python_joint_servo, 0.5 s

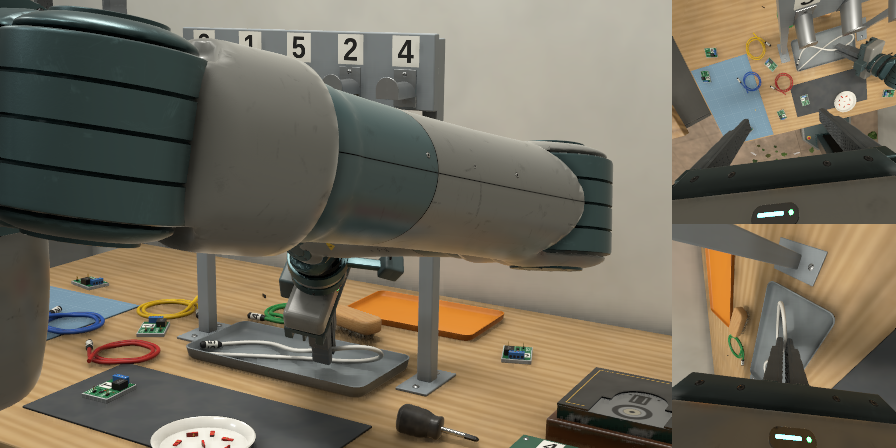R joints 77 10 -99 89 -136 54 -17, 701 132 36, 50 37 -78, -76 -25 -60, 5. L joints -25 136 29 98 130 -82 27, 545 398 405, 0 0 -100, 0 -100 0, 128. Torso joints 701. Camera -259 -672 487, 75 62 -22, 63 -77 0
right.servo_j([1.344, 0.179, -1.731, 1.552, -2.369, 0.936, -0.299])
right.gripper.move(0.005)
left.servo_j([-0.430, 2.369, 0.513, 1.714, 2.270, -1.423, 0.470])
left.gripper.move(0.128)
torso.move(0.701)

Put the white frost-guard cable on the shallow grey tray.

right.servo_j([1.332, 0.184, -1.726, 1.549, -2.372, 0.926, -0.292])
right.gripper.move(0.000)
